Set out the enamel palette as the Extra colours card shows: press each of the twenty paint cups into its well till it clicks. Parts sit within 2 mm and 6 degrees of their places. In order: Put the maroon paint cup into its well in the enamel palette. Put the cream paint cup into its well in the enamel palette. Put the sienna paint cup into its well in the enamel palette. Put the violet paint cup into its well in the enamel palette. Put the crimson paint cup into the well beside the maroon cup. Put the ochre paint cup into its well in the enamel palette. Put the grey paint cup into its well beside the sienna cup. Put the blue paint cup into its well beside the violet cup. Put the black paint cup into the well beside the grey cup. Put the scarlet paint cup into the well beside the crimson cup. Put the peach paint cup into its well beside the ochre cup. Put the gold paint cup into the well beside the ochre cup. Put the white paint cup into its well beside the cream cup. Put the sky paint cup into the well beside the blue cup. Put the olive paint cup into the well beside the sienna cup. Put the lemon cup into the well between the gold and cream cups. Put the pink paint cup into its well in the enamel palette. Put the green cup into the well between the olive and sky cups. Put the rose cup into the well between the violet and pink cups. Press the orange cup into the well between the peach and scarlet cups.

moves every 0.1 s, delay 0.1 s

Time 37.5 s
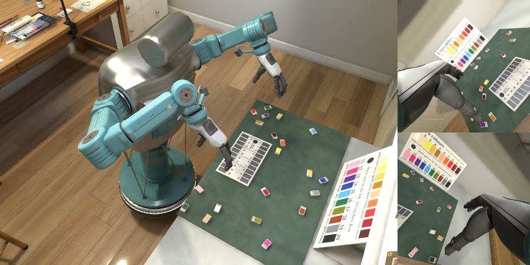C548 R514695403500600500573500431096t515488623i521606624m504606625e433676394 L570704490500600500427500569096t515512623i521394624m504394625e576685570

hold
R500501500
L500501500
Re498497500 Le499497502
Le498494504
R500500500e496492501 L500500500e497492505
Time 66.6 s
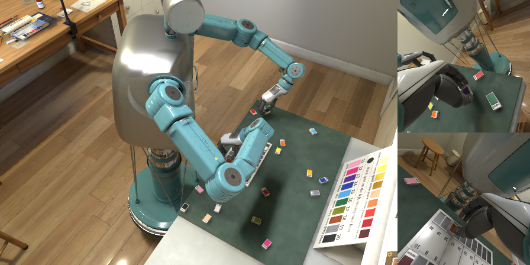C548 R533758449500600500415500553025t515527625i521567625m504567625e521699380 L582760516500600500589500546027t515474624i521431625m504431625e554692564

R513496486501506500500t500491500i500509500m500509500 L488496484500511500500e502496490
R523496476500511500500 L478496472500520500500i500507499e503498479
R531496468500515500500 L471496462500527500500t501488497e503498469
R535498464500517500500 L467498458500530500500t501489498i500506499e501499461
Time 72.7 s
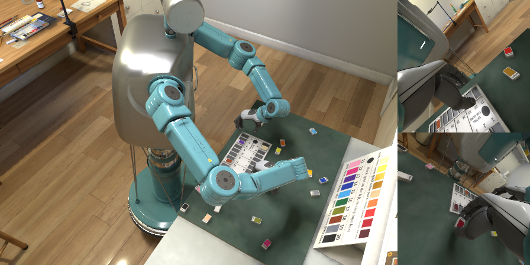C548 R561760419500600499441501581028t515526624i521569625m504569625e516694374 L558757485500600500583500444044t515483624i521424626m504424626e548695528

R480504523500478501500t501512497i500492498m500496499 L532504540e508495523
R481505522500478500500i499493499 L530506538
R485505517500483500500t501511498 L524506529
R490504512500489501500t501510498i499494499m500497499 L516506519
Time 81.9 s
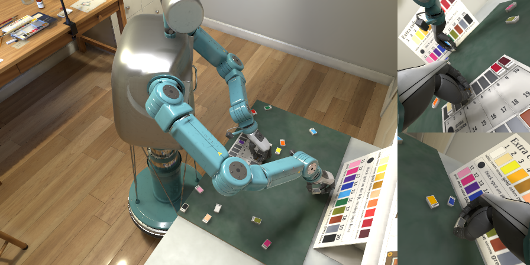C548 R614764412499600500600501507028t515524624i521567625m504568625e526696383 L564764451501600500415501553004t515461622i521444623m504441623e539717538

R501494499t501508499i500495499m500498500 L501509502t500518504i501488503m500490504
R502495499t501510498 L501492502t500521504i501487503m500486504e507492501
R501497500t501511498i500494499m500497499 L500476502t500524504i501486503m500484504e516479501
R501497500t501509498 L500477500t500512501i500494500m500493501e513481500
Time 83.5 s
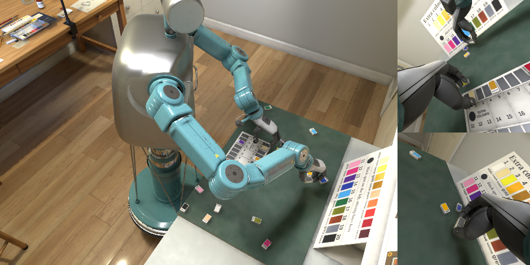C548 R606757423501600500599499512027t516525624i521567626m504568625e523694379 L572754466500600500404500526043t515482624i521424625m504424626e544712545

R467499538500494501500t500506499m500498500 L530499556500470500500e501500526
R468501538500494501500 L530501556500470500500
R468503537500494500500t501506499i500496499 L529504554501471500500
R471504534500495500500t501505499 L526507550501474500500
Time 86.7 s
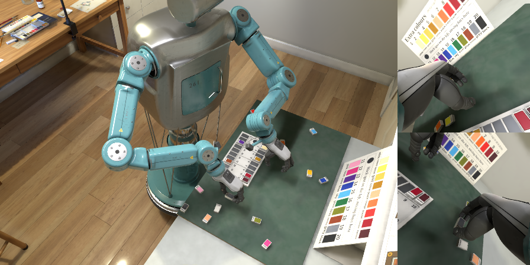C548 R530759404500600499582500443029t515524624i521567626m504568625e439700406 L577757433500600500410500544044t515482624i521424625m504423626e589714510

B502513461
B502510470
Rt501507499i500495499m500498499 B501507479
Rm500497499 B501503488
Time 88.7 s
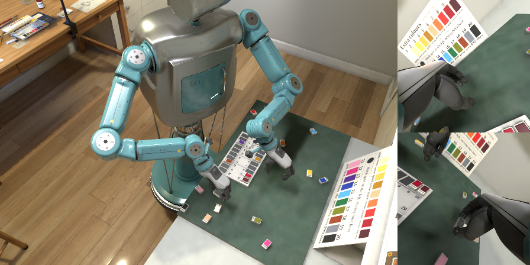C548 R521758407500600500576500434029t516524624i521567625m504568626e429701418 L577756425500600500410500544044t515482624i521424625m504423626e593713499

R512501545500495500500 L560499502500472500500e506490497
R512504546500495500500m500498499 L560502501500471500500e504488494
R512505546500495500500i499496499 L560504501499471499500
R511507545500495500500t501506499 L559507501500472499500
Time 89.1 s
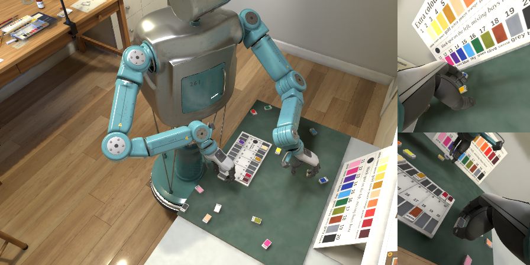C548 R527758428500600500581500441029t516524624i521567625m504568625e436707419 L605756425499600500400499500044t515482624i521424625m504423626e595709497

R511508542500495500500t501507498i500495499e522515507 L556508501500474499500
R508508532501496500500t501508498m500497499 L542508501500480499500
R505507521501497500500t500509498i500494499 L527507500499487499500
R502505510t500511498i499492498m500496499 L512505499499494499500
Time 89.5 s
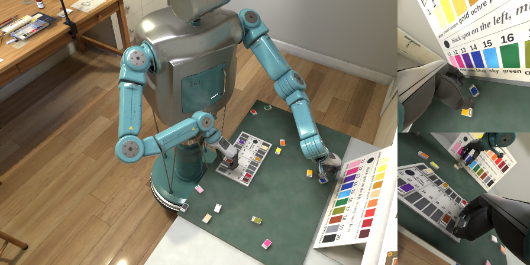C548 R531761444500600500584500446028t516525624i521567625m504568625e444713422 L625759425499600501406500467044t515482624i521424625m504423626e591703490

R501502503t501513497i499491498 L504502499
hold
Rt501511498i500492498
Rt500510498i500493498
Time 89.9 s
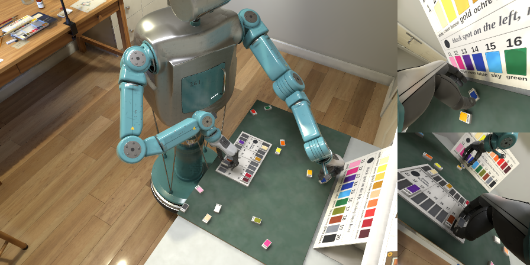C548 R531762445500600500585500447027t516525624i521567625m504568625e446714422 L627760425500600500407500464044t515482624i521424625m504423626e589701487

R500501500t500508499i500494499m501497500 L499503500
R499505501499501500500i500495499m501498499 L499509501
R499508501t500507498i500496499 L499513500
R500508501t500505499i500497499m500499499 L500514500
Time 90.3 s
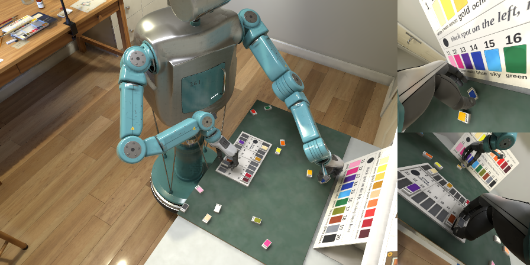C548 R531764445500600500584500446028t515524625i521567626m505568625e446715423 L627762425500600500407500464044t515482624i521424625m504423626e589701487

R500506500t500503500i500498500m500499500 L500512500
R500504500t500501500i500499500 L500510500
R500503500t500499500i500501500m500501500 L500507500t500495500i500505500m500505500
Rt500499500i500502500m500502500 L500504500
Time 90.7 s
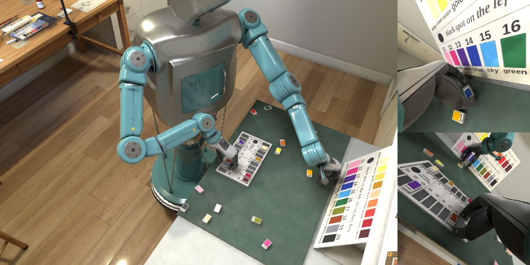C548 R531766445500600499584500446030t515523625i521568626m505568625e445716424 L627767425500600500407500464044t515482624i521424625m504423626e586702486

Rt500498500i500502500m500503500 L500503500t500495500i500505500m500505500
Rt500497500i500503500m500503500 Lt500496500i500505500m500505500
R500496500t500496500i500506500m500505500 Lt500499500i500501500m500501500
R500488500t500497500i500505500 Lt500492499i500505499m500503499
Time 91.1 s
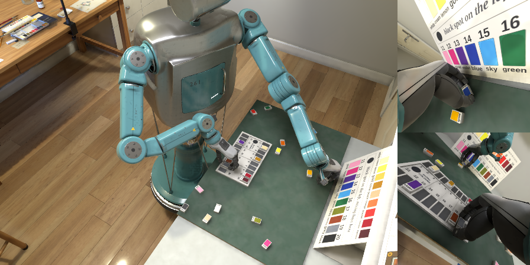C548 R531766445500600499584500446035t515521625i521570626m505571625e445716424 L627768425500600500407500464031t516477624i521430625m504430626e584702485

R500485500t500507500i500494500m499494500 Lt501478494i499514496m500508497
Rt500511500i500491500m499488500 Lt503466488i499522493m500512496
R499499499t500505499i500497499m500499499 Lt503470488
Rt501516496i500490497m500496498 Lt503473491i499519495
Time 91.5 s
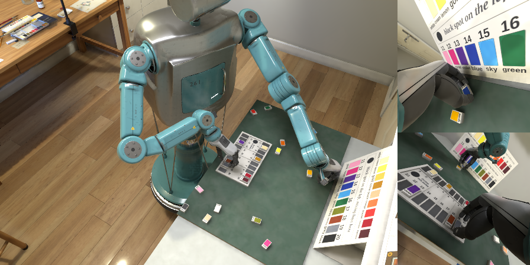C548 R531762446500600500584500446025t515527625i521567626m504566626e446715423 L627768425500600500407500464026t515473624i521432625m504432625e584702485

R500502500t500503500i500495500m500496500 L500499500t502478493i499515496m501509498
R500502500i500497501m500496501 L500496500t502482495i499513497m501507498
R500504500t499498502i500500501m500497501 L500494500t501487497i500509498m500505499
R500509500t501509498i500493498m500497499 L500492500t501491498i500506499m500504499
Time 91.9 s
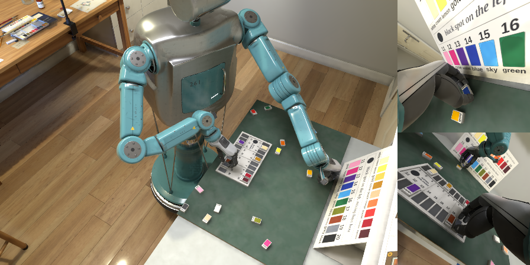C548 R531763445500600499584500446017t515531624i521563626m504564625e446715423 L627767425500600500407500464026t515473624i521432625m504432625e585702485

R500513500t500501500i500499500m500498500e500502501 L500491500t500494499i500505499m500503499
R500513500 L500490500t500495499i500503499m500502499
R499516500 L501491500t500497499i500502499
L501492500t500497499m500501499
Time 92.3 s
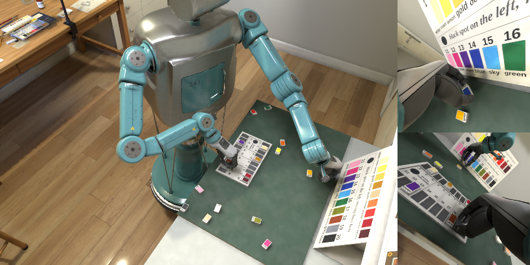C548 R532765445501600499584498446016t515530625i521560625m504561624e445715423 L627763425500600500407500464028t515475624i521432625m504432625e587702487

R498505501t501497500i500507501m501507502 L501494499m500501500
R498486501i500508501m501508502 L501496499t501493499i500503500m500502500
R499475501t501496500i500508500m501508502 L501497499t501488498i500506499m500504499
R500479500500500500500t500498500i500502500m500503500 L500497500t501483496i499510498m500506498
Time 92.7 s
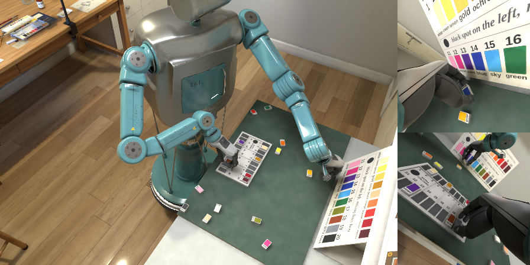C548 R531761445500600500584500446024t515528624i521567626m505567626e446715423 L627761425500600500407500464028t515475624i521431625m504431626e589702488

Rm499499500 Lt501486496
Ri500498500m499498499 Lt501489497i500508498
R500500500 Lt500492498i500506498m501504499
Rt500498500i500501500m500501500 L499500500500501500500t500494499i500505499
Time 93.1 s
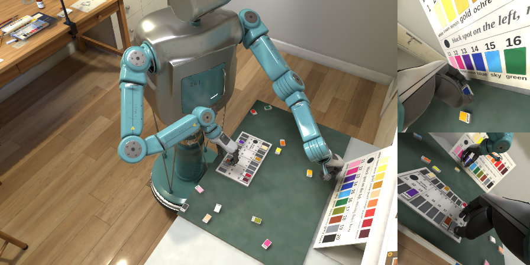C548 R531758445500600500584500446025t515527624i521567626m504567626e447713422 L627760425500600500407500464027t515474624i521432625m504432625e589701488

R498498498500498500500t500493500i500507500m500507500 L496498502500505500500m500503499
R496497495500496500500t500491500i500509500m500510500 L493496504500511500500t500491498i500505499
R493496492500492500500 L487496508501520500500t501491498e525514530
R490497489500489500500 L481496511501528501500t501492498
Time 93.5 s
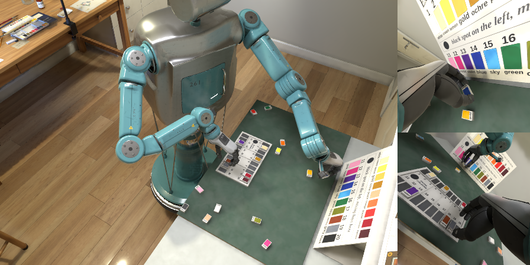C548 R530757444500600500586500450039t515520625i521574626m504574625e445712421 L625759426500600500403500475028t515475624i521432625m504432625e593704492

R488497487500487500500 L476496513500533501500i500504499
R486497484501485500500 L473496515500539501500
R485498482501484500500e472475493 L470496516500543501500t500491498i500505499
R485498481500483500500 L469496517500545501500t500489498i500507498m501504499
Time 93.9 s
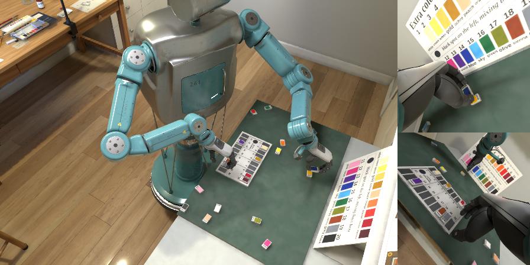C548 R525756438500600500595500468043t515518624i521576626m504577625e435705418 L615757432501600500403500525028t516475624i521432625m504432625e605710508

R484498482500483500500 L469497517500545501500t500488498e523493540
R484499482500483500500 L469498517500545501500e521489537
R484499482500483500500 L469499516500545501500t501489498i499506499m500504499e517488533
R484499482500483500500 L469499516500545501500t501491498i499505499e514487530
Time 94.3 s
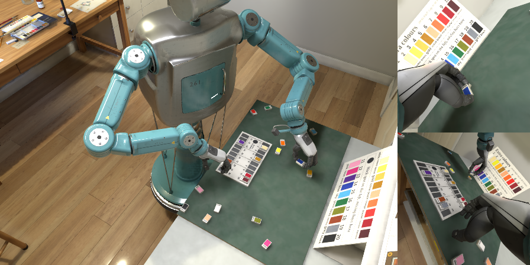C548 R518755431500600499600500493043t515518624i521576626m504577625e425695417 L602756440501600500438500579027t515475624i522432625m505432625e615708525

R484500482500483501500 L469499516500545501500t501493498i499504499m500503499e512485525
R485501481500483501500 L469499516500545501500t501495499i500503499
R485501481500483500500 L470500515500545501500t500496499m500502499
R484501482500483500500 L470500515500545501500t500494499
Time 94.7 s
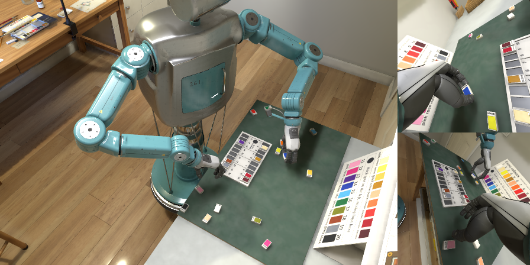C548 R511755423500600499599500517043t515518624i521576626m504577625e419688417 L589756447501600500499500600028t516475624i521432625m504432625e620702536

R484501482500483500500 L470501516500545501500t500491498i500506499m500503499
R485501482500483500500 L470501515500545501500t501488497i500507499m500504499
R485502482500482501500 L470502515500545501500t501487497
R484502482500482501500 L470502514500545501500t501488497
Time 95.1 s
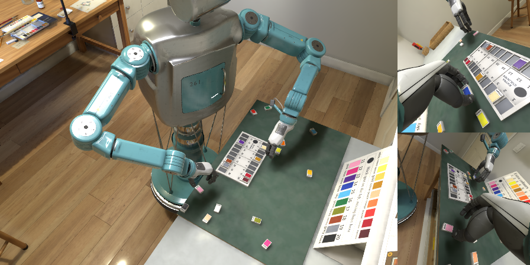C548 R504755415500600499592500540043t515518624i521576626m504577625e417686417 L576756454501600500560499580028t515475624i522432625m504432625e622698537

R485502482500482500500 L470503514500545501500t501490498
R485503483500483500500 L469503515500545501500t501491498i499506498
R484504482500483500500 L469504515500545501500t501492499i499505499
R484504482500483500500 L469505515501545501500t500493499m500503499
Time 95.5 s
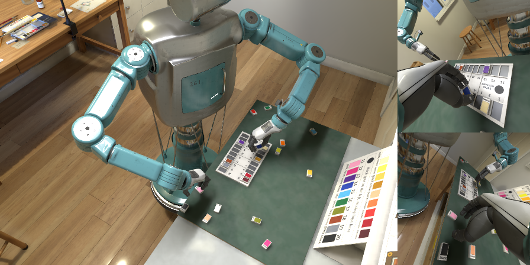C548 R499756409500600500580500560043t515518624i521576626m504577625e418687417 L565758460500600500594500535027t516474624i522432625m504432625e620699529

R485504482500483500500e511500495 L470506515501544500500e485505464
R485505483500483501500 L470507515500543500500t500494499i500504499e483504464
R487505484499485501500 L474507514500538500500t500495499i500503499m500502500
R491505490500490500500 L481506510500527500500t500496499i500502499
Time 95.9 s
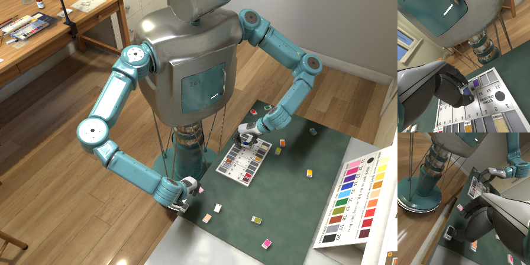C548 R491758401500600500561500579043t515518624i521576626m504577625e422688415 L551760468500600500594500465028t515475625i521432625m504432625e613702515

R494504494500494500500 L489505505500516500500i500502500m500501500
L496503502
L499501501t500494499i500503499m500502499
Li500504499
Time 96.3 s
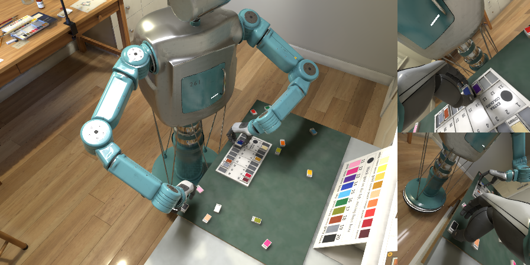C548 R489759399501600500554500584043t515518624i521576626m504577625e425689415 L547762470500600500585500447029t515475624i521431626m504431626e609704509

Lt500495499
R500501500 Lt500493498i500504499m500503499
R500506499 L499503499500501500500t501491498i500505499
R500512499500500501500 L499508499
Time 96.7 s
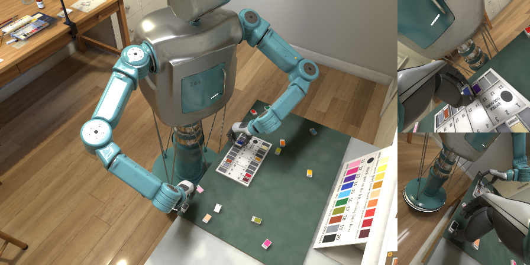C548 R489760399500600500555500584043t515518624i521576626m504577625e425689415 L547762470500600500585500447028t515475624i521432625m504432625e609704509

R500515500 L499509500t501489498i500507499m500504499
R500514500 L500508500t501490498i500506499
R500511500 L500506500t500496499i500503499m500502499
R500508500t500503500i500497500m500498500 L500504500t500501500i500499500m500499500
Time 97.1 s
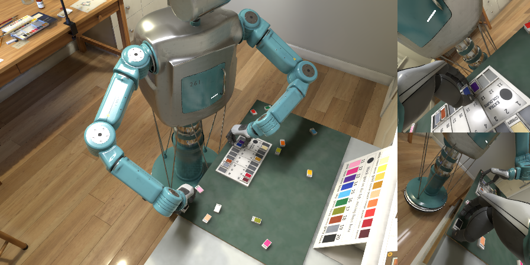C548 R489766398500600500554500584043t515518624i521576626m504577625e427691415 L546766470500600500584500446028t516475624i522432626m504432625e608705508

R500505500t500506500i500494500m500495500 Lt500502500
R500504500i500494500 L500501500t500502500i500497500m500497500
Rt500505500i500495500m500495500 Lt500502500i500497500m500497500
Rt500504500m500495500 Lt500504500i500495500m500495500
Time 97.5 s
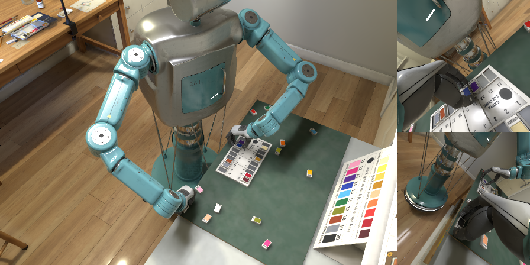C548 R489768398500600500555500584033t515523624i521570626m504572625e427692415 L546766470500600500584500446032t515477624i522431625m504430625e608705508

Rt500508498i500494498m500497499 L500494500t500503500i500495500m500495500
Rt501520494i499485496m500494498 L500485500t500498500i499501500m500500501
Rt502527491i499481494m501492497 L500486500t500491500i499509500m500509500
Rt503524493i499483495m501493498 L500495500t500496500i500501500m500501500
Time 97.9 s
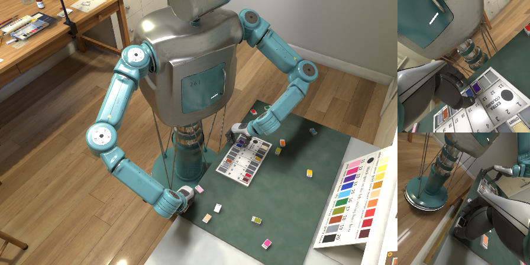C548 R489768398500600500555500584027t515526624i521568625m504569625e428693415 L546762470500600500584500446036t515479624i521428625m504427625e608704508

Rt503522493 L500501500t501485497i500508498m500504498
Rt503519494i500486496m500494498 L500502500t500498500i500503500m500503500
R500498500t502516496i500488497m500495499 L500502500t500498500
R500496500t502513497i500490498m500496499 L500502500t499501501i500501501
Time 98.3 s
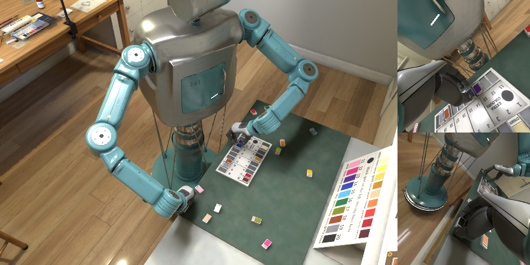C548 R489768398500600500555500584027t515527624i521568625m504569625e428693415 L546762470500600500584500446019t516469623i521435625m504433625e608704508

R500493500t501511497i499491498m500497499 L500506500t499500500m500501500
R500491500t501509498i499492498m500498499 L500511500t501484496i500511497m501505498
R500490500t501507499i500493499 L500513500t500498500i500503500m500503500
R500490500i500494499 L500514501t501489497i500507498m500504499
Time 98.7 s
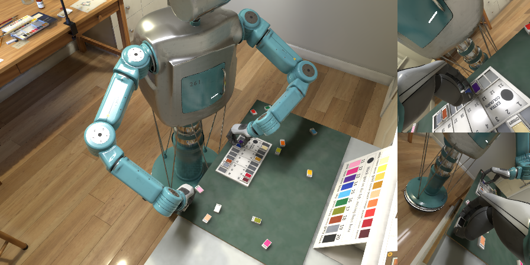C548 R489765398500600500554500584028t515526624i521568625m504569625e427691415 L546764470500600500584500446017t515469624i521438625m504436625e608705508

R501491499 L501514501t503475491i499515495m500509497
R501492499t501507499i500495499m500499500 L501513500t504467485i499520491m500511495
R500494499t501505499i500496499 L501498500t503472489i499515494m500509497e502496498
R500496499t501504499m499500500 L501480500t501487496i500505498m500503499e506488497
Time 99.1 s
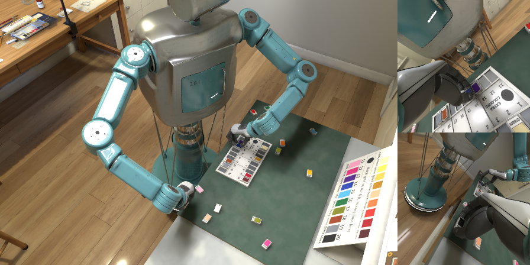C548 R489761399500600500555500584028t515525625i521568626m504569625e426690415 L546764470500600500584500446016t515469624i521439625m504436625e608705508

Rt501503499i500497499 L501474500t500501500i500496500m500498500
Lt499511502i500491502m500495501
Rt501505499m500499500 L500497500
Rt501510498i499494498m501498499 Li500496501
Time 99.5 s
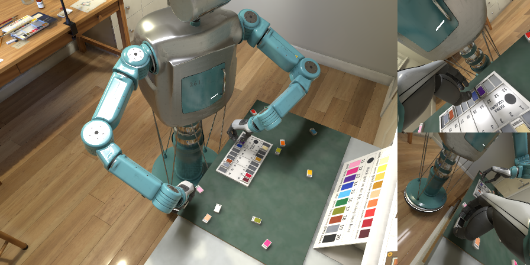C548 R489760398500600500555500584029t516524624i522568626m503569625e425690415 L546758470500600500584500446018t515468623i521436625m504435625e610702508

Rt501514497i499491498m501497499
R501499502500502500500t501515496i499490497m500496499 L500499502500501500500t500504500i500496500m500496500
R505497506500505500500t501515496i499489497m500496499e496495501 L503497506500502500500t501509500i500491500m500491500
R510496511500512499500e491494502 L506496514500505500500t501510500i500490500m500490500
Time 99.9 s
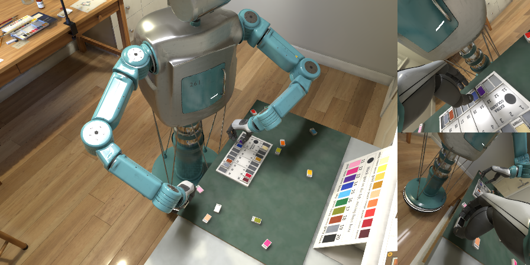C548 R489760399500600500556500583027t515526624i521568625m504569625e425689415 L547758471500600500584500445027t515474624i521432625m504432625e610702508

R518495519500521499500t502513497i500490498 L511495525500508500500i500493500
R524496527500528500500 L515496533500510500500
R527497530500531500500t501512497m500497499 L517497536500512500500
R527498531500532500500t501511498i499491498 L516498536501512500500
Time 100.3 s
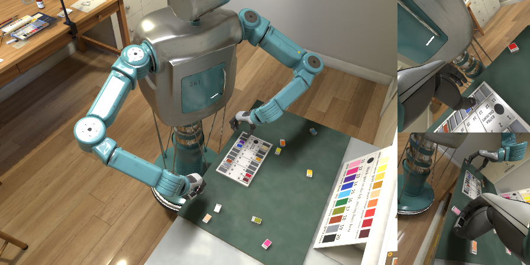C548 R496758406499600500576501565027t516526624i521568626m504569625e420687416 L551756480500600500578500437044t515482624i521424625m504424625e614700514

R526499529500530499500t501509498i499492498m500498500 L515499534501511500500
R524500527500528499500t501508498i499493498 L514500532501511500500
R524501527500527499500t501507499i500494499m500499500 L514501532500511500500
R524502527501527499500t500506499i500495499e507521502 L514502532500510500500
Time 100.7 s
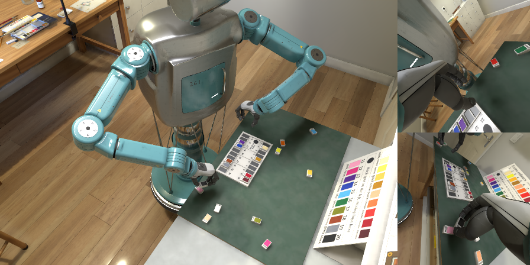C548 R508758419499600499597501523028t516525624i521567626m504569625e418686417 L558755496500600500565500424044t515483624i521424625m504423625e619698524

R525503528500529499500e512535506 L515503533501510500500
R526504529500532500500t500505499i500496499 L516504535501512500500
R528504529499533499500m501500500 L517505536500512500500
R528507529499532499500t501504499i500497499 L516506536500512500500
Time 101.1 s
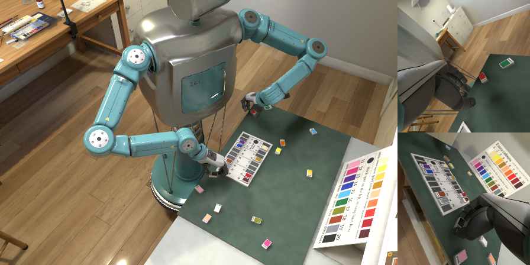C548 R519759431499600500598501480029t515525624i521568626m504569625e424698418 L565757510500600500552500414044t515483624i521424625m504423625e622696535

R524507524499528499500 L513506530501510500500
R516506516500520499500t501505499i500496499 L509506521501507500500
R508505509500511500500t501508498i500494498m499498499 L505505511500504500500
R503503504t501512498i499491498m499497499 L502502504
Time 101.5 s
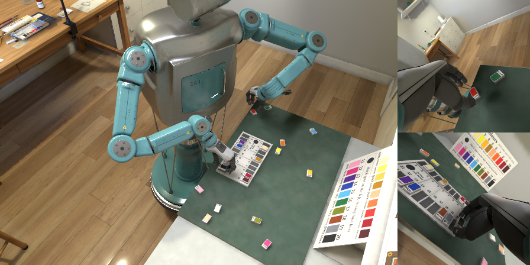C548 R528762440501600500585500448029t516525624i521568626m505569625e438713423 L570759521499600500541500409044t515483624i521424625m504423625e624694545

Rt501513497m500496499
Rt501515497i499490498m500496499 L500500500
Rt501513497
R500501500t501510498i500492498m500498499 L500501500
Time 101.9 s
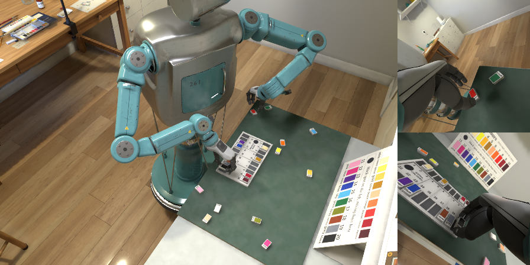C548 R528762440500600500585500447027t516526624i521568626m504569625e440715423 L570760521500600500540500408044t515483624i521424625m504423625e624694546

R499504500500502500500t501508498i500493498 L500507499
R499508500500504500500t501506499i500495499m500499500 L500513499501499499500
R499509501t500505499 L500515500
R500507500t500504499i500497499m500499500 L500514500e499503496
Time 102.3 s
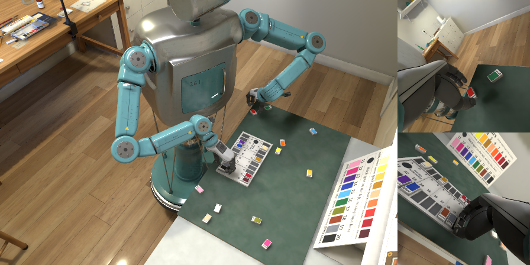C548 R528764440500600500583500444028t516525624i521568626m504569625e440716424 L570763521500600501541500409044t515483624i521424625m504423625e623695545

R500505500t500502500i500499500m500499500 L500510500
R500504500t500499500i500501500m500500499 L500507500t500497500i500503500m500502500
R500502500i500501500m500501500 L500505500t500495500i500505500m500505500
Rt500498500i500502500m500502500 L500504500
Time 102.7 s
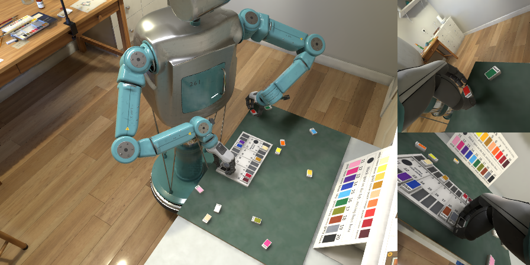C548 R528766440500600500583500444030t515524625i521569626m504569625e440717425 L571767521500600501541500409042t516482624i521425625m504424625e623697544

Rt500498500i500502500m500503500 Lt500496500i500505500m500505500
R500499500t500496500i500505500m500505500 Lt499497500i500504500m500505500
R500491500m500506500 Lt499497500
R500485500t500504500i500495500m500497500 Lt500497500i500502500
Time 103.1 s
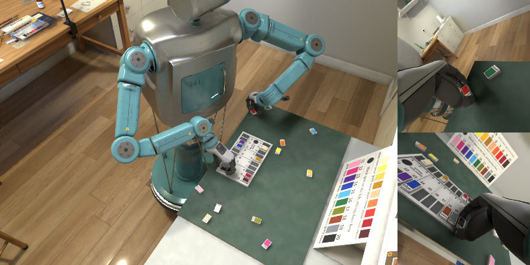C548 R528766441500600500583500444037t515521624i521572626m504573625e440717425 L570768521500600501541500409031t515477624i521431625m504431625e623697544

R500489499t500508500i500492500m500489500 Lt501487497i500508498m500503499
Rt500511500i500491500 Lt503474492i499517495m500508497
Rt500505500i500493500m500495500 Lt503469489i499521493m501510496
R500502500t500504500m500496500 Lt502474491i499518494
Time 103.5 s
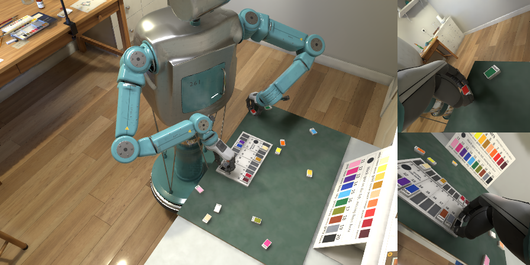C548 R528762440500600500583500444021t515529625i521565626m504565625e440716424 L570768521500600501541500409027t515474624i521432625m504432625e623697544

Rt500504499i500496499m500498500 L500498500t502476492
R500503500t501514495i499490496m500494498 L500495500t502479494i500515496m500508498
R500507500t500502499i500498499m500499499e501500499 L500492500t501483495i500513496m500507498
R500512500t500498501i500502501m500500501 L500491500t501486497i500510498m500505499
